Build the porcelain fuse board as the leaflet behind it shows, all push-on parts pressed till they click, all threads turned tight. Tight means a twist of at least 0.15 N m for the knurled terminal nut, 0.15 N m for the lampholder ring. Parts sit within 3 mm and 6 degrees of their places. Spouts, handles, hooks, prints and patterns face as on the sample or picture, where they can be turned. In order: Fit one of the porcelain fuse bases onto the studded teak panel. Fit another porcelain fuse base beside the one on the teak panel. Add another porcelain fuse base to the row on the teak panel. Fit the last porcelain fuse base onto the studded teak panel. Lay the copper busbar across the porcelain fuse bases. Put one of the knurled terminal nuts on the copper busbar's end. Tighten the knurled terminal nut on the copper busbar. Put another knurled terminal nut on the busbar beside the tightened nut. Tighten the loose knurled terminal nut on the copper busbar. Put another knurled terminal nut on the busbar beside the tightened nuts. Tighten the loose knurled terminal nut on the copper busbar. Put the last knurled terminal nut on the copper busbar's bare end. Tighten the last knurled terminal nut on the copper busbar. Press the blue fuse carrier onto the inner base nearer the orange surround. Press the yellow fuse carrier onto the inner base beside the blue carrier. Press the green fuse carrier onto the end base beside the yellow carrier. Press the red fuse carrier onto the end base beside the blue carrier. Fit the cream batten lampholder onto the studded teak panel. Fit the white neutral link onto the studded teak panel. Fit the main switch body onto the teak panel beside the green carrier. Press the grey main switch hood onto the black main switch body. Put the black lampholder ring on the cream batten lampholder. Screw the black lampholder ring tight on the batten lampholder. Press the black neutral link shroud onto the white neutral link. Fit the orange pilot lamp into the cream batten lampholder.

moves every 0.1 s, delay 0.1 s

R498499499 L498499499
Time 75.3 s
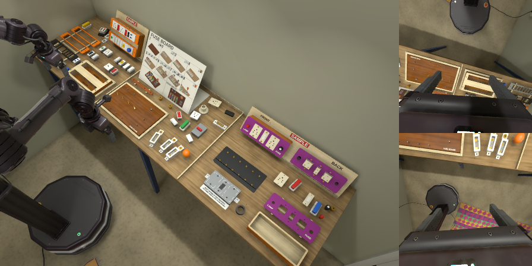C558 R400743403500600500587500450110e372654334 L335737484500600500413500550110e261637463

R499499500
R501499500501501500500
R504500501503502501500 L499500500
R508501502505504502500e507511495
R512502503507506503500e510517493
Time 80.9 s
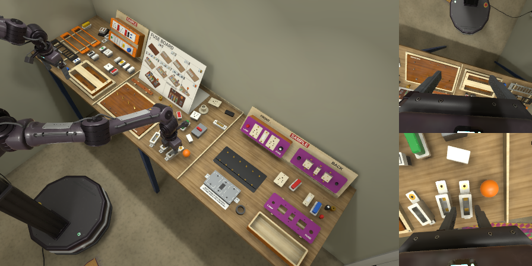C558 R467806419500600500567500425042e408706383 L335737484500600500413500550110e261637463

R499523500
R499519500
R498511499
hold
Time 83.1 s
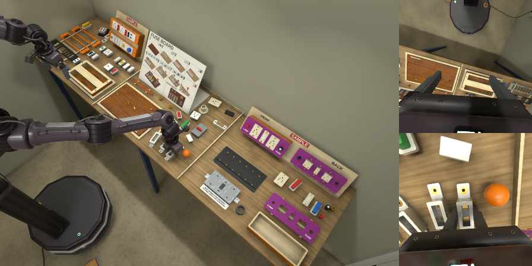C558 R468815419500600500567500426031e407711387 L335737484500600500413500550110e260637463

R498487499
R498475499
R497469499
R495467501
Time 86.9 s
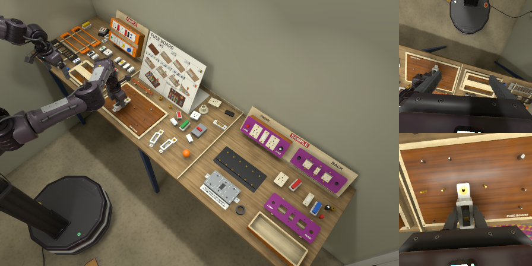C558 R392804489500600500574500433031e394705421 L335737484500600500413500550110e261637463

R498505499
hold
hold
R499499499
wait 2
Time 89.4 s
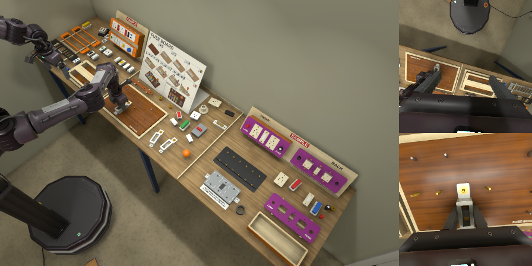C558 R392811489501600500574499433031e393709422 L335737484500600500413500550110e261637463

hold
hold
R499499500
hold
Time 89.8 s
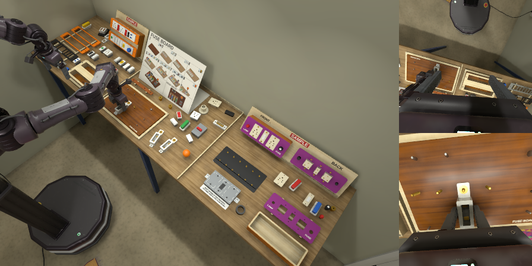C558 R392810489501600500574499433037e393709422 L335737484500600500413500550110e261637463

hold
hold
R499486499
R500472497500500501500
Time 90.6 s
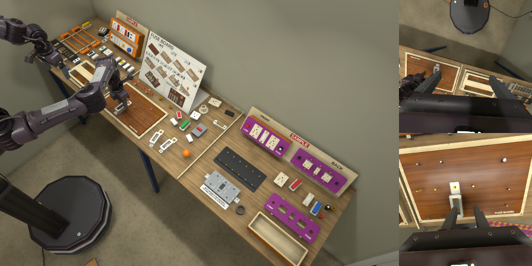C558 R401796481500600500574500433037e400700412 L335737484500600500413500550110e261637463

R547499458
R548499458
R546499458
R546499458500501500500e507497473
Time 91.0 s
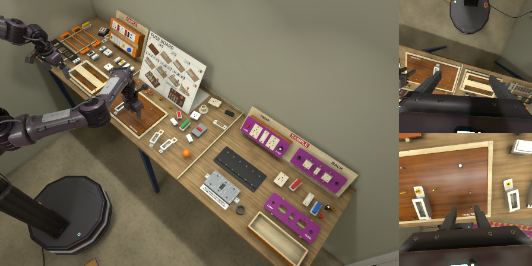C558 R422796463499600500574501433041e406700395 L336737484500600500413500550110e261637463

R546499458e505496477
R546499458
R547499458500501499500
R546500458
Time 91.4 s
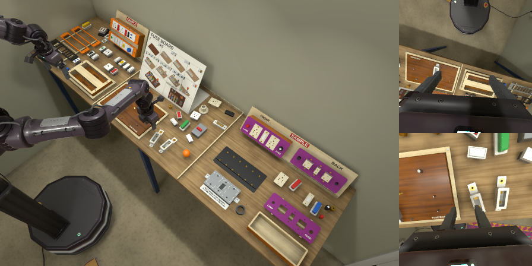C558 R444796444499600501573501432041e408699384 L335737484500600500413500550110e261637463

R541505462
R534510469
R520516481
R507519492
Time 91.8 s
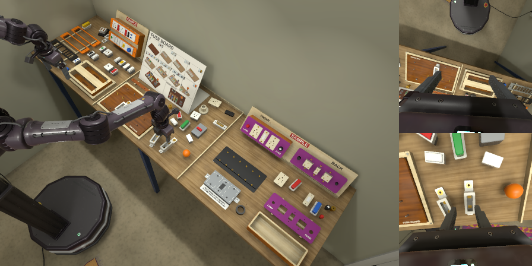C558 R459801431499600501573501431041e408702383 L335737484500600500413500550110e261637463

R500513497
hold
R498499500500501500500
R498498500
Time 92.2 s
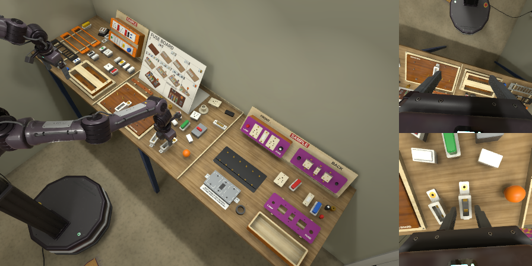C558 R459805430500600501573501431041e408704384 L335737484500600500413500550110e261637463

hold
R498500499
R498510499
R498519499499501499500
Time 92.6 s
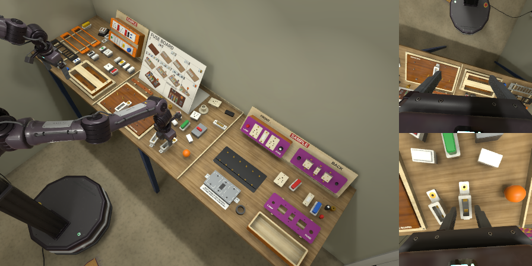C558 R459807430499600501572501431041e408705385 L335737484500600500413500550110e261637463

R497522499
R498520499
R498511499e498506510
hold
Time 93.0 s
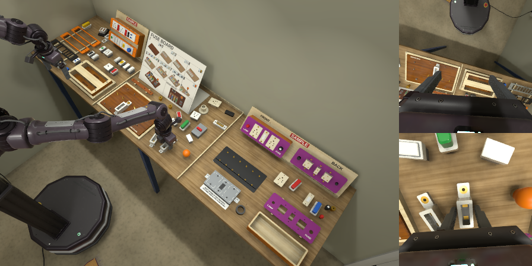C558 R459815430500600499572500430041e407709389 L335737484500600500413500550110e261637463

hold
R498498499500500500460
hold
hold
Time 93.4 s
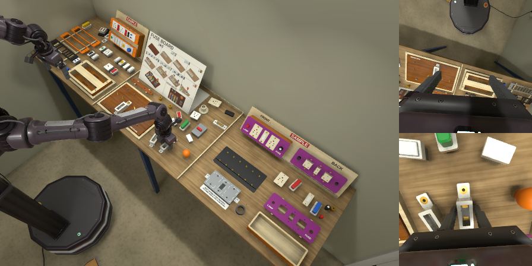C558 R459815430500600500572500430038e407709389 L335737484500600500413500550110e261637463

hold
hold
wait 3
R498488499
R498476499
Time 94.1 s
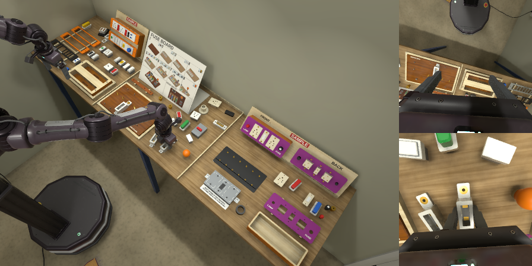C558 R459815430500600499572500430031e407708388 L335737484500600500413500550110e261637463

R498469499501500500500
R496468501
R487466509
R476467519
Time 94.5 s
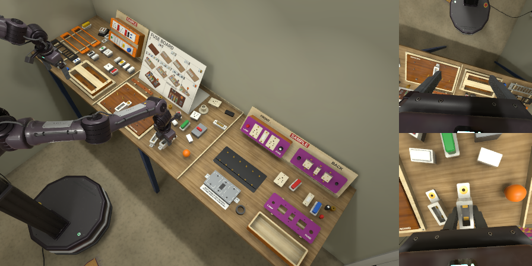C558 R458802431500600501572500430031e408702382 L335737484500600500413500550110e261637463

R463479530e499490505
R454492538500499500500e498494514
R451498541
R451499542500499500500
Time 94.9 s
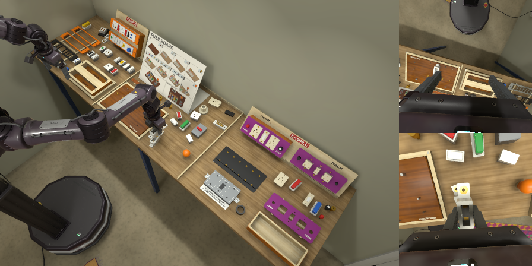C558 R442795445500600500572500431031e408698385 L335737484500600500413500550110e261637463

R451500540
R451499540500499500500e494501531
R451498540e492500534
R451498541500499500500e489502538
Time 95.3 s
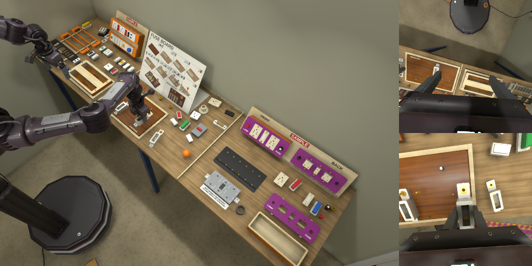C558 R421795464501600500573500432031e405699398 L335737484500600500413500550110e261637463

R450499541e487503540
R451499540500499501500e483503541
R451498541e480505542
R453499540501499500500e477505541
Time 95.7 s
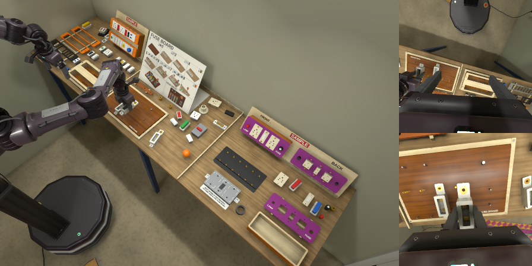C558 R400795482500600499574500433031e398700415 L335737484500600500413500550110e261637463

R457504535
R464511529
R478518517
R490519507
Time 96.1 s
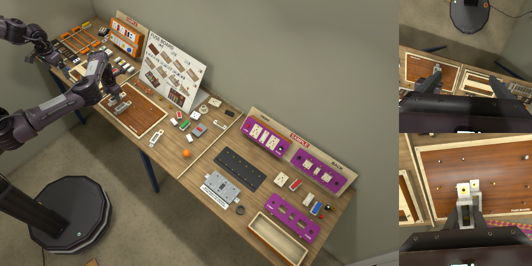C558 R383799497500600500574500433031e389704428 L335737484500600500413500550110e261636463

R497512501
hold
R500499499
hold
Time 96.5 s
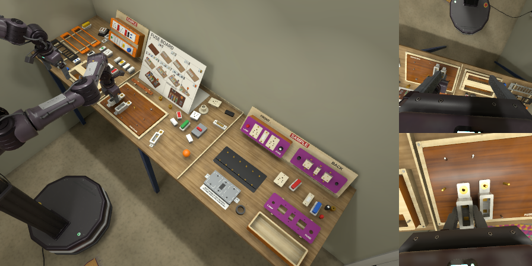C558 R382803498500600500574500433031e388706428 L335737484500600500413500550110e261636463

hold
R499499499
R499501499
R499504499
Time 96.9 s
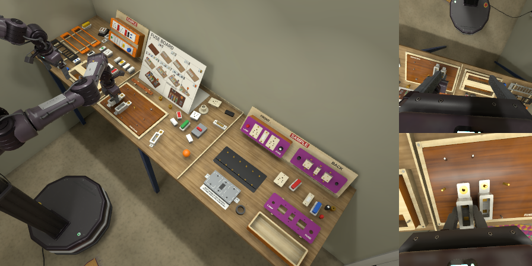C558 R383804498500600500574500433031e388706429 L335737484500600500413500550110e261636463

R499506499
hold
hold
hold
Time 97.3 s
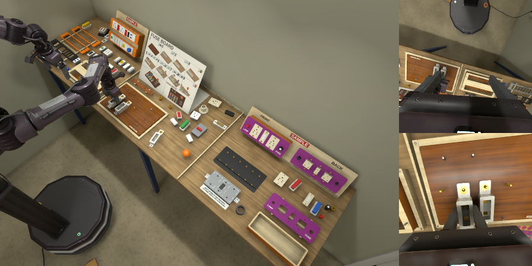C558 R383806498500600500574500433031e388708429 L335737484500600500413500550110e261636463

R498500499
R499502499
R499503499
R499503499
R498504499
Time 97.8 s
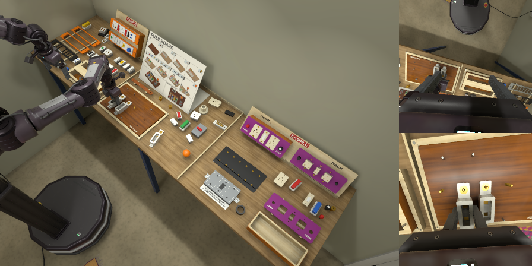C558 R383807498500600500574500433031e387708429 L335737484500600500413500550110e261636463

R498504499
R499503499
R499503499
R499503499
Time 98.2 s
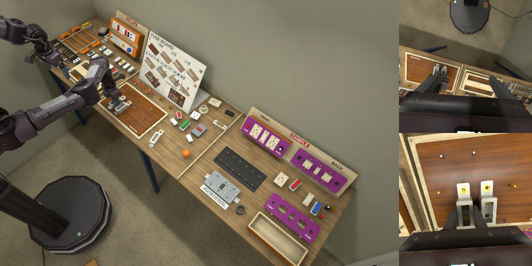C558 R383809498500600500574500433031e387710429 L335737484500600500413500550110e261636463

R499504499
hold
R498501499
hold
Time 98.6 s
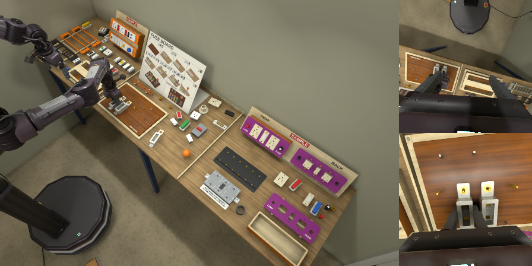C558 R383810498500600500575500433031e386710430 L335737484500600500413500550110e261636463

R499501499500500500500
hold
hold
R499500499500500500510
R499499499500500500506
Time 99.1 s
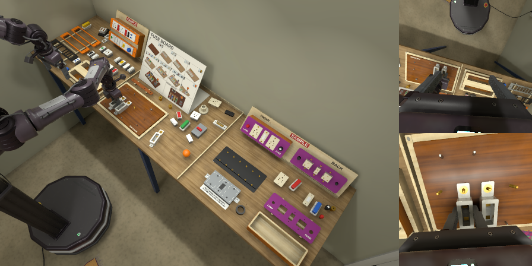C558 R383810498500600500575500434031e386710430 L335737484500600500413500550110e261637463

hold
hold
hold
hold
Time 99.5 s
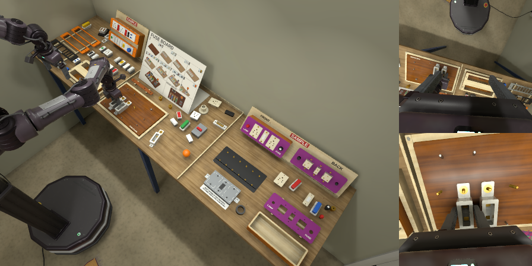C558 R383811498500600500575500434037e386710430 L335737484500600500413500550110e261637463

R498499498
hold
hold
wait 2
R499485499
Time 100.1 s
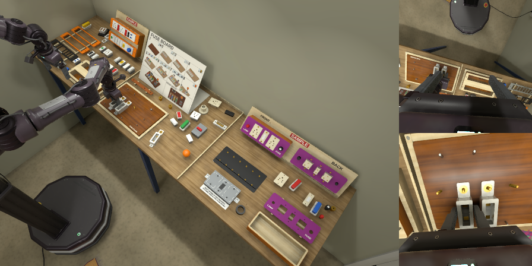C558 R383811498500600500575500433037e386710430 L335737484500600500413500550110e261636463

R501472498e504484498
R509466490500499499500e510477490
R518468480500497499500e517480481
R531479470500496500500e523487473
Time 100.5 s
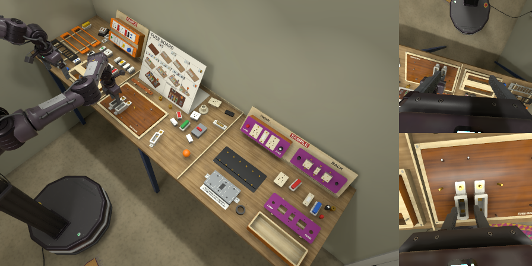C558 R387798494501600500576500435037e392702424 L335737484500600500413500550110e261637463

R540493461500495501504e523494465
R544499458500495500500
R543500458499495500500
R542499459500495500500
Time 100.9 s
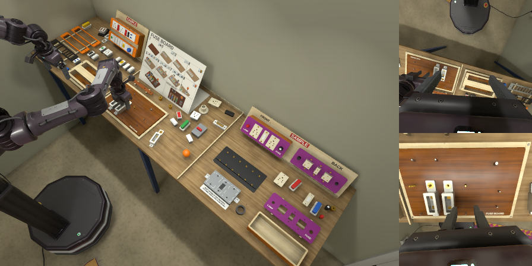C558 R406796476500600500581500441042e402699407 L336737484500600500413500550110e261637463

R541499459500495500500
R542499459500495500500e508496471
R543499459500495499500
R543498459500495499500
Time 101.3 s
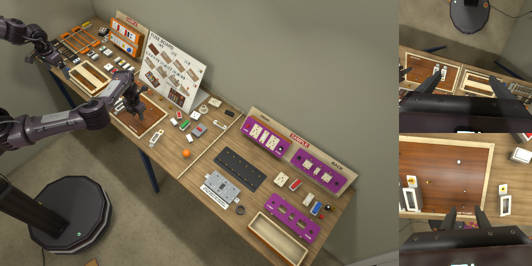C558 R425796458500600501585500447041e407698392 L335737484500600500413500550110e261637463

R542500460499495500500
R537506465499496500500
R529512472500497499500
R517517483500498499500
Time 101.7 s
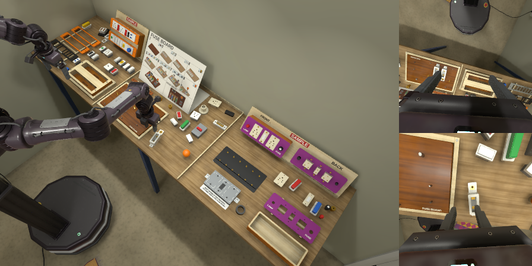C558 R442799443500600500588500453041e408699383 L335737484500600500413500550110e261637463

R506518492e500507507
R500511498e500503508
R499503499
hold
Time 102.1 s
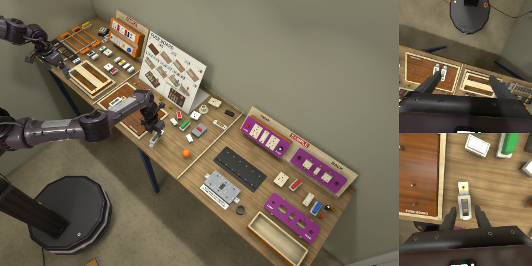C558 R444805441500600500589500454041e408701384 L335737484500600500413500550110e261637463

hold
R497510499
R497520499
R498523499
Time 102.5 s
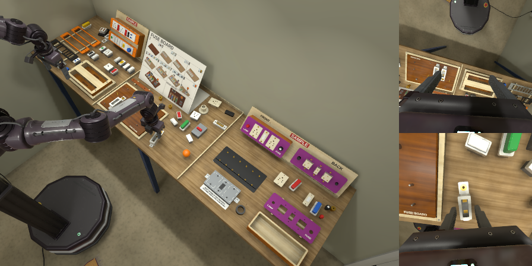C558 R443809441500600500588500453041e408703385 L335737484500600500413500550110e261637463

R498520500
R498511500
R498502500
hold
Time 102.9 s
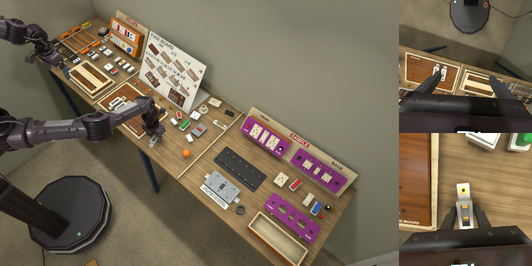C558 R443815441500600500588500453041e407706387 L335737484500600500413500550110e261637463

R498498499500500500460
hold
hold
hold
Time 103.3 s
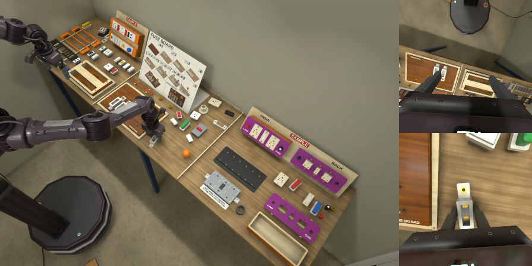C558 R443815441500600500589500453032e407706387 L335737484500600500413500550110e261637463

hold
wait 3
R499488499
R498476499
R498469500
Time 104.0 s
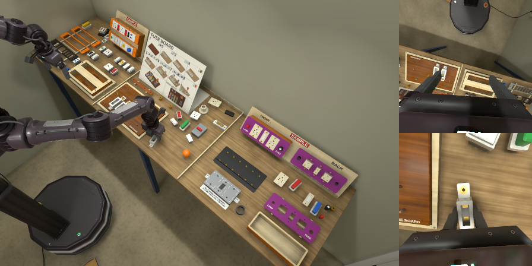C558 R443812441500600500589500453031e408704385 L335737484500600500413500550110e261637463

R497468500
R488466509500501501500e500486501
R478468520500503501500e500486506
R466479531500505500500e498492517
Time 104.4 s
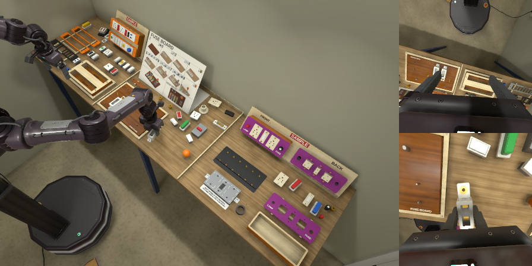C558 R440798444500600501588501452031e408698384 L335737484500600500413500550110e261637463

R457492538500507500500e497499525
R454498541500508500500e495502531
R454499542500507500500e493503535
R454499542500507500500e491504537
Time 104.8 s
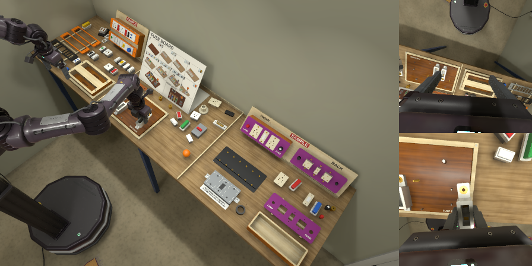C558 R423795461500600500582500443031e406698395 L335737484500600500413500550110e261637463

R455500540500507500500e488504539
R460505535500507500500e487507537
R467511529501505500500e486509531
R480518517501503500500
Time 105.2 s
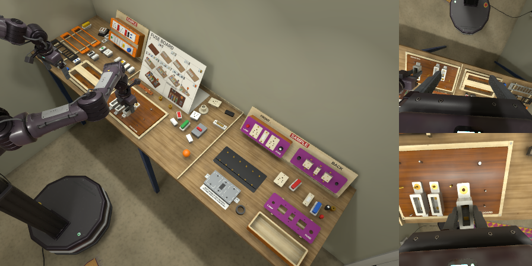C558 R405797478500600500576500435031e401700410 L335737484500600500413500550110e261636463

R492519506
R497512500
hold
hold
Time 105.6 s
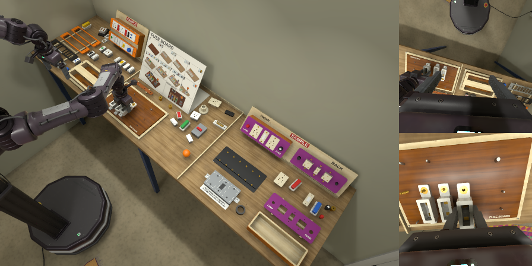C558 R401804481500600500575500434031e400703412 L336737484500600500413500550110e261636463

hold
R498499500
R498501500
R499504499499501500500
